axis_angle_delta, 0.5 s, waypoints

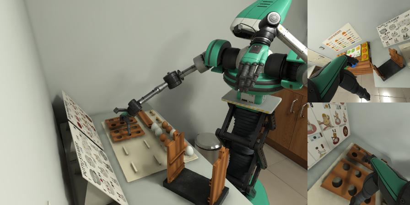R 485 -555 68, 12 -8 -99, -42 -91 2, 96, tips 15 -33 109, 22 127 110, 4 128 110, -12 127 107, -30 123 86. L 456 125 512, 0 0 -100, -100 0 0, 96, tips 15 12 123, 21 -106 124, 4 -106 125, -13 -107 122, -28 -104 102. Base. Camera 1245 402 829, -66 -61 -44, -66 75 -4

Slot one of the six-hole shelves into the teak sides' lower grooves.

right position: -0.2 0.0 -4.4; rotation: -0.54 0.58 -0.60 0.8; thumb: 0.0 0.3 0.4; index: 0.0 -0.5 0.4; middle: 0.0 -0.5 0.4; ring: 0.0 -0.5 0.4; little: 0.1 -0.5 0.5
left position: 0.0 0.0 0.0
base: 0.0 0.0 0.0
